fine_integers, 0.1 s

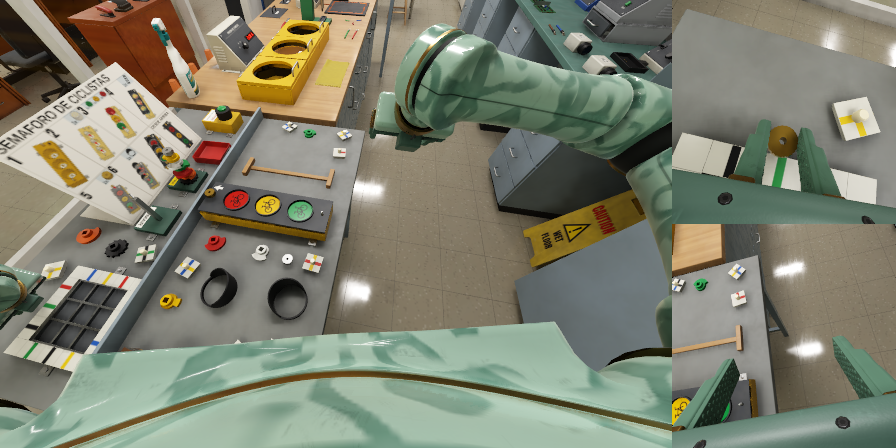R 474 -150 314, 63 -12 -77, -22 -97 -4, 90. L 273 714 53, 12 62 -78, 98 -21 -2, 26. Base. Camera 107 -4 590, 53 -3 -85, -6 -100 0
47408,-15029,31440,28960,-3461,10473,9045,27322,71441,5255,-20390,-16302,-7049,2632,0,0,0

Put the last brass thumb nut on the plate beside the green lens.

47424,-15046,31428,28966,-3460,10470,9045,28661,66176,6873,-22015,-15247,-6592,66,3,18,-3
